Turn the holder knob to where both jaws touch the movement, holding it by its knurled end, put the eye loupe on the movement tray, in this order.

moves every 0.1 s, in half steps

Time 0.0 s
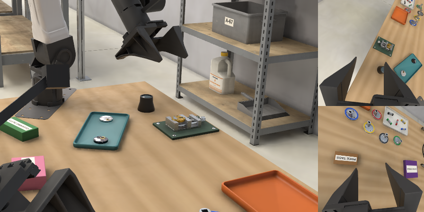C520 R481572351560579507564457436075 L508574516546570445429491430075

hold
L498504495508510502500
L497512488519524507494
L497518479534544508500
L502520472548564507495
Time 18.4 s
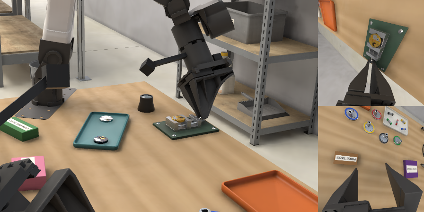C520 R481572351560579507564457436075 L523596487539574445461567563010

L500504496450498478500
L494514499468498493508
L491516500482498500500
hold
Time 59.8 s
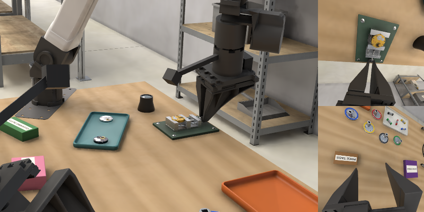C520 R481572351560579507564457436075 L522596489499598520452482586009

L531484468422508456500
L530480470417510451509
L529474472418510449500
L526472475421510451500
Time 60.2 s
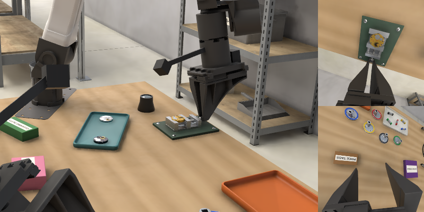C520 R481572351560579507564457436075 L523596488517597484452523584010

L518476482438506459500
L503486493458502473500
L496490498475500483511
L496492500
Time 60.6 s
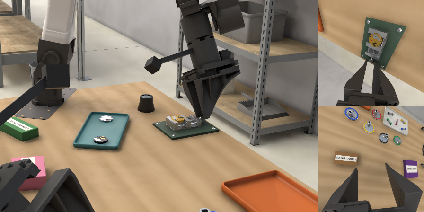C520 R481572351560579507564457436075 L522596488529588463455547576021

hold
hold
hold
hold
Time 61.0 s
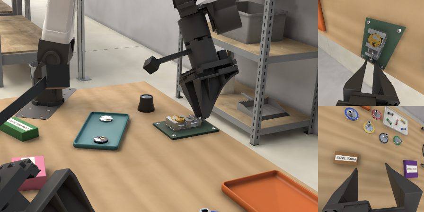C520 R481572351560579507564457436075 L522596488530587461455549575021

L495480502496504498507
L487468509498504499511
L462452533509504504500
L438434555522506504506
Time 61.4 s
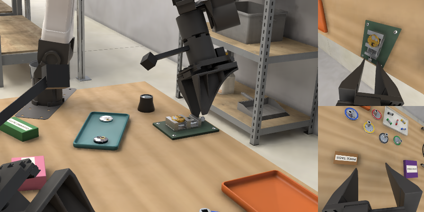C520 R481572351560579507564457436075 L520594489529587460455549575038

L407428573544512501500
L381436587565518498507
L365454592578522495500
L353480593581520497506
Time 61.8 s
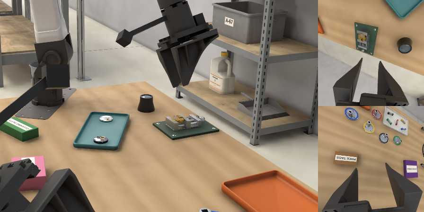C520 R481572351560579507564457436075 L508582498535592480463533587051

L357502584577518502500
L378512574568516502503
L407512560555512500500
L430510544540510499500
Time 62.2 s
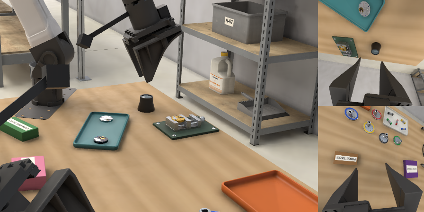C520 R481572351560579507564457436075 L492582505536593503472508596054

L452510530529508500500
L467508522
L478508514513504502500
L485508508
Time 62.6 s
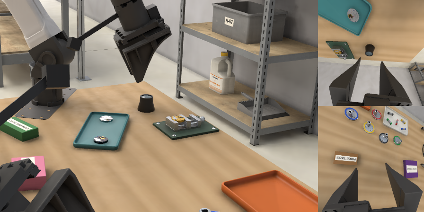C520 R481572351560579507564457436075 L488583507537592510474501596054

hold
L488506506504502502500
hold
hold
L505518503
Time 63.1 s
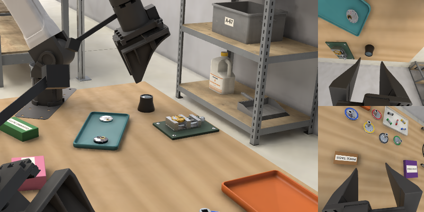C520 R481572351560579507564457436075 L488583507538592510474500597054

L520530501501502503497
L533544496499502502500
L541550493496502498497
L543550494495502496500
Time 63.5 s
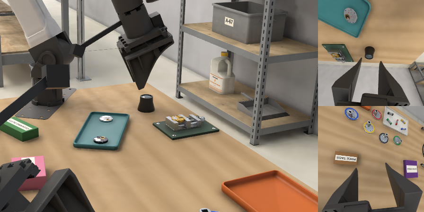C520 R481572351560579507564457436075 L490587507535593511474499596048

L540548495494504495500
L532546498495504496500
L521542499496504498497
L510532498497502501496
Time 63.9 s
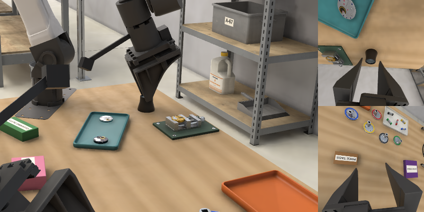C520 R481572351560579507564457436075 L494593507535593509474500597045

L503524499498502504500
L500516500
hold
hold
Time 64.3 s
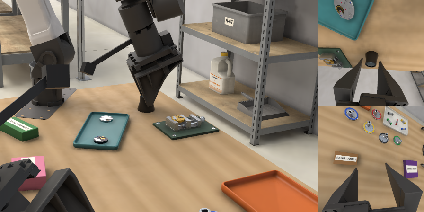C520 R481572351560579507564457436075 L494595507535593509474500597044

L497510501499500502503
hold
hold
L496510500499500502497
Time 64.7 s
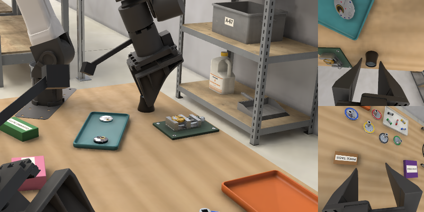C520 R481572351560579507564457436075 L495595507535593509474500597047

hold
L496510500499502502497
hold
L497508501499500502497
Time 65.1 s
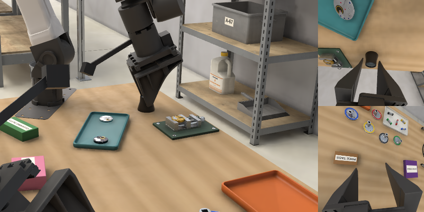C520 R481572351560579507564457436075 L494596507535593509474500597041

hold
L497508501499500502497
hold
L497508501499502502497
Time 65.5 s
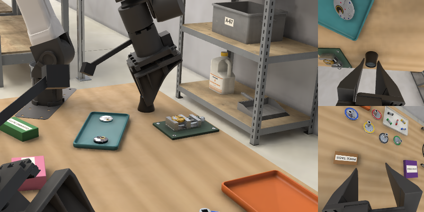C520 R481572351560579507564457436075 L494596507535593509474500597035

hold
L497508501499502502497
hold
L497508501499500502497
hold
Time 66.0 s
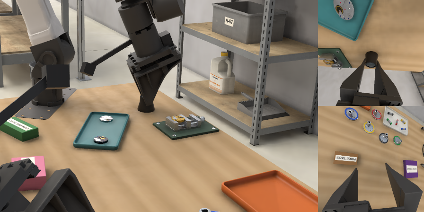C520 R481572351560579507564457436075 L494596507535593509474500597029

L496504500
L489476504
L481444502500502504500
L471410491500512504500
L468386469499526502500
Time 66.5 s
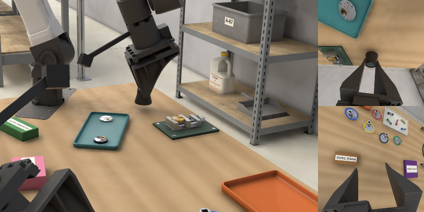C520 R481572351560579507564457436075 L493589507535593509475500597029

L464412436499544497500
L449456409498560499500
L431492398502568505500
L422506400504568506500
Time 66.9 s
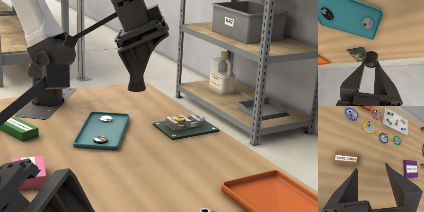C520 R481572351560579507564457436075 L488580493539592496505502600029

L415506406505566504500
L413508414504562500500
L427522430502550496500
L450540447501536494500
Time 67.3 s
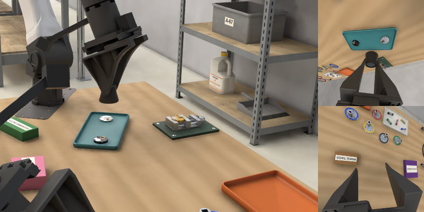C520 R481572351560579507564457436075 L476581478535592483540502592029

L475554473502518496500
L494554488504506497500
L505542498504500500500
L505530503504498500500
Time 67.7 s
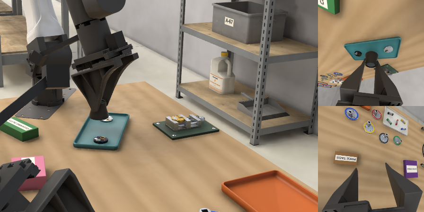C520 R481572351560579507564457436075 L473589476532593484545500589029

hold
L504512502
hold
hold
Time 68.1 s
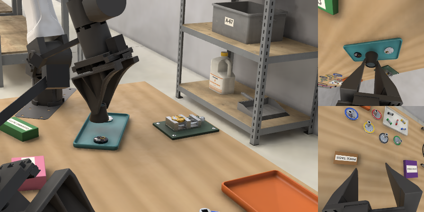C520 R481572351560579507564457436075 L473589476532593484545500589029

L506514501501500498500
L507520499499502497500
L507530499
L506534501
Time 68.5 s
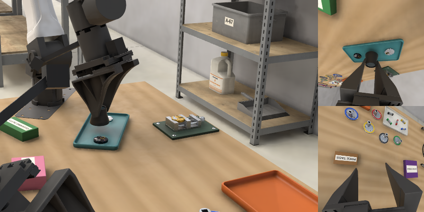C520 R481572351560579507564457436075 L474591476533593483545500589029

L505534503500502500500
L504530502
L504524502500502500500
L501518503
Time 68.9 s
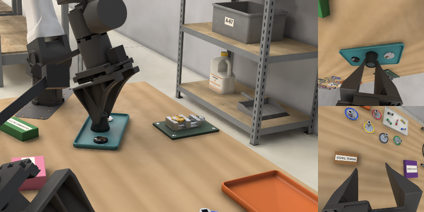C520 R481572351560579507564457436075 L474594477533593483546500589029

hold
L497516505501500503500
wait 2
L497516505503500504517
hold
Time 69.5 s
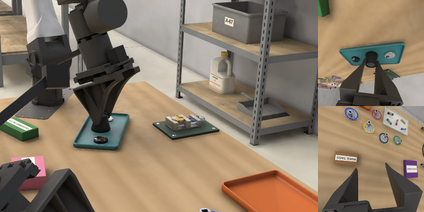C520 R481572351560579507564457436075 L474595477533593483546500589040

hold
hold
L497494507500500500500
L489470513501498498500
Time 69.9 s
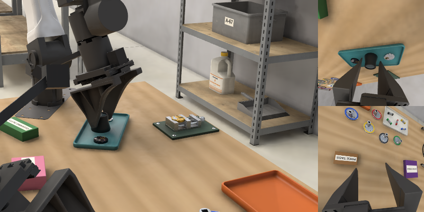C520 R481572351560579507564457436075 L474595477532593484546500589046

L482440520501496498505
L467410526504496500500
L463388531504494500508
L455384538510494503500
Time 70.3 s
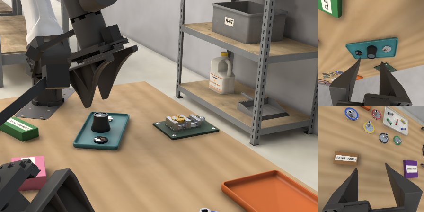C520 R481572351560579507564457436075 L471583478534592481546501589054

L458396542510494503500
L471414528504496500500
L484436515499496497500
hold
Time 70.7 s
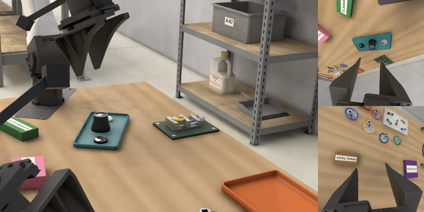C520 R481572351560579507564457436075 L468571480535592481546501589054

L497478505
hold
hold
L501490503
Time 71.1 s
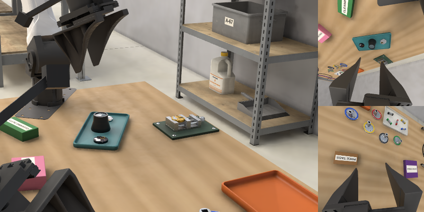C520 R481572351560579507564457436075 L467570480535592481545501589054

hold
hold
hold
hold
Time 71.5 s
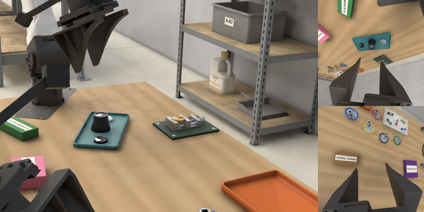C520 R481572351560579507564457436075 L467570480535592482545501589054

hold
hold
hold
hold
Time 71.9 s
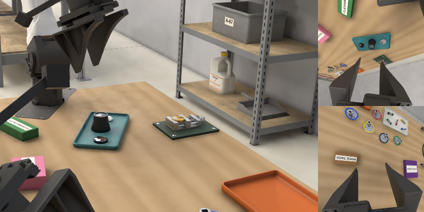C520 R481572351560579507564457436075 L467570480535592482545501589054

done
